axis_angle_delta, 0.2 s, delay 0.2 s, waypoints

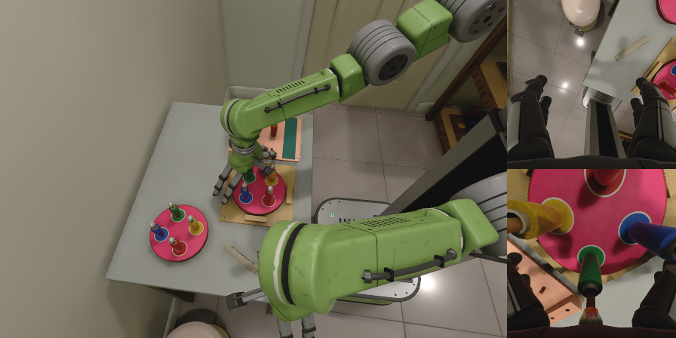R 535 12 6, 0 0 -100, 61 79 0, 126, tips 18 -99 128, 18 102 129, -18 101 129, -18 -102 129. L 426 331 164, -1 0 -100, 37 -93 0, 126, tips 18 74 147, 18 -74 147, -18 -74 147, -18 74 147. Base. Camera 468 393 696, 6 -51 -86, -99 -11 -1

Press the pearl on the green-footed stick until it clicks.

right position: -0.4 -0.3 -1.8; rotation: -0.11 -0.72 0.68 0.7; thumb: 0.0 -0.2 -0.1; index: 0.0 0.1 0.0; middle: 0.0 0.1 0.0; ring: 0.0 0.0 0.0
left position: 0.0 0.0 0.0; rotation: -0.29 -0.37 -0.88 0.7
base: 0.0 0.0 0.0
